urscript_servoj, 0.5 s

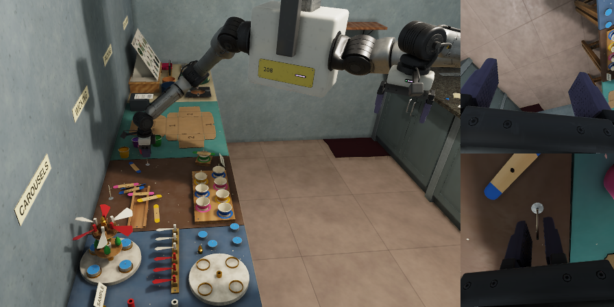R joints -34 43 17 78 53 -61 31, 156 -628 67, 0 0 -100, -82 -57 0, 19. L joints 147 78 -127 122 109 -100 42, 368 402 627, 0 0 -100, 0 -100 0, 94. Torso joints 597. Base. Camera 1298 408 1000, -76 -39 -53, -47 88 3
servoj([-0.5905, 0.7427, 0.2972, 1.3589, 0.9322, -1.0630, 0.5434]) # right
rq_move(203) # right
servoj([2.5616, 1.3543, -2.2204, 2.1303, 1.9043, -1.7472, 0.7400]) # left
rq_move(0) # left
set_torso([0.597])
set_base([0.000, 0.000, 0.0000])

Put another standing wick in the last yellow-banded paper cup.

rq_move(254) # right
set_base([0.000, 0.000, 0.0003])
